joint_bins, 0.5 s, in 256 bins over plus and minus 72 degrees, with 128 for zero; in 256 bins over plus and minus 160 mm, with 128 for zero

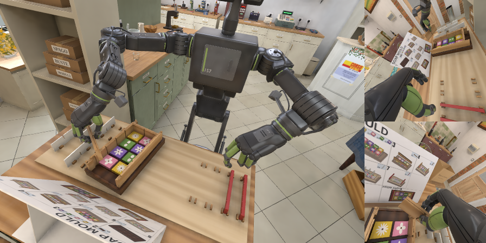R joints 97 47 -99 85 59 -78 77, 610 -323 202, -1 -1 -100, 82 -57 0, 8, tips 15 36 124, 24 59 125, 6 58 125, -10 41 57, -22 42 51. L joints 72 36 -48 83 85 -84 -23, 557 156 250, 0 0 -100, -47 88 0, 60, tips 15 -9 125, 24 -84 125, 6 -84 126, -10 -40 66, -21 -39 59. Torso joints 457. Base. Camera 926 52 647, -75 -18 -64, -31 95 10

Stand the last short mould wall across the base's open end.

118 127 128 126 130 157 96 0 128 128 128 128 128 128 128 128 128 128 129 127 128 128 128 128 129 127 128 129 129 128 162 128 128 128 128 128 128 128 128 128 128 128 128 128 128 128 130 128 128 128
